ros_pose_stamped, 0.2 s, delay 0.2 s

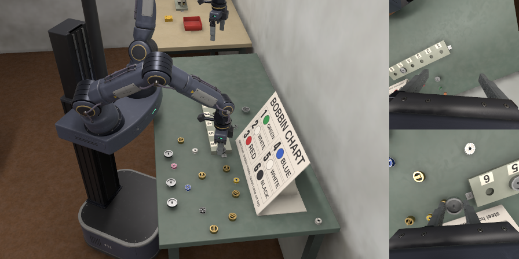R 527 -7 88, 0 0 -100, -23 97 0, 39. L 309 479 344, 0 0 -100, 0 100 0, 110. Base. Camera 889 -1094 1155, -31 70 -65, 91 41 0
right_pose: {position: {x: 0.5270, y: -0.0075, z: 0.0875}, orientation: {x: -0.117, y: 0.993, z: 0.001, w: 0.000}}
right_gripper: {position: 0.0391}
left_pose: {position: {x: 0.3094, y: 0.4792, z: 0.3435}, orientation: {x: 0.000, y: -1.000, z: 0.000, w: 0.001}}
left_gripper: {position: 0.1100}
base: {forward: 0.0000, left: 0.0000, turn_left: 0.000}

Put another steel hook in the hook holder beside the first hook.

right_pose: {position: {x: 0.5029, y: 0.0739, z: 0.0883}, orientation: {x: -0.164, y: 0.986, z: 0.002, w: 0.000}}
right_gripper: {position: 0.0003}
left_pose: {position: {x: 0.3095, y: 0.4794, z: 0.3435}, orientation: {x: 0.000, y: -1.000, z: 0.000, w: 0.001}}
base: {forward: 0.0000, left: 0.0001, turn_left: 0.000}
